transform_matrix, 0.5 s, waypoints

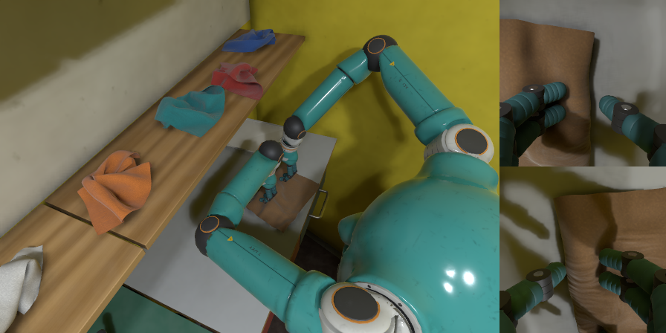R 510 -172 860, 24 5 -97, -97 -5 -24, 29, tips 0 -24 146, 12 22 147, -12 22 146. L 509 -57 854, 26 -1 -97, 96 6 26, 29, tips 0 24 146, 12 -22 147, -12 -23 146. Base. Camera 50 418 1659, 50 -49 -71, -75 -66 -7
right matrix: 0.058 -0.969 0.240 0.510 -0.998 -0.049 0.046 -0.172 -0.033 -0.242 -0.970 0.860; gripper: 0.029; thumb: 0.000 -0.024 0.146; index: 0.012 0.022 0.147; middle: -0.012 0.022 0.146
left matrix: -0.058 0.964 0.260 0.509 0.998 0.061 -0.006 -0.057 -0.022 0.259 -0.966 0.854; gripper: 0.029; thumb: 0.000 0.024 0.146; index: 0.012 -0.022 0.147; middle: -0.012 -0.023 0.146
base: 0.000 0.000 0.000

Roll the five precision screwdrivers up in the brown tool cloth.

right matrix: 0.058 -0.969 0.240 0.526 -0.998 -0.048 0.046 -0.171 -0.033 -0.242 -0.970 0.861; index: 0.012 0.023 0.147; middle: -0.012 0.023 0.147
left matrix: -0.058 0.964 0.260 0.509 0.998 0.062 -0.006 -0.057 -0.022 0.259 -0.966 0.854; index: 0.012 -0.022 0.146
